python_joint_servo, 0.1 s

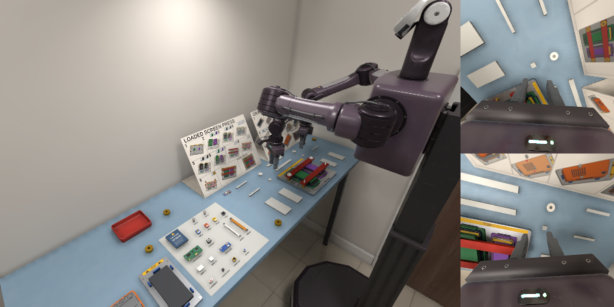R joints 90 44 -114 90 -67 0 -62, 500 -250 91, -1 0 -100, 30 -95 0, 38. L joints 93 10 -118 80 -63 7 41, 497 32 90, 0 0 -100, 87 -50 0, 38. Torso joints 846. Base. Camera -82 920 774, 61 -61 -51, -71 -70 -1
right.servo_j([1.577, 0.771, -1.983, 1.566, -1.165, 0.007, -1.080])
right.gripper.move(0.038)
left.servo_j([1.618, 0.173, -2.062, 1.400, -1.101, 0.122, 0.721])
left.gripper.move(0.038)
torso.move(0.846)
base.move(0.000, 0.000, 0.000)

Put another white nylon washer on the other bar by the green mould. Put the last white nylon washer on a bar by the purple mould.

right.servo_j([1.569, 0.707, -1.981, 1.389, -1.165, 0.064, -1.151])
left.servo_j([1.612, 0.151, -2.084, 1.249, -1.096, 0.188, 0.610])
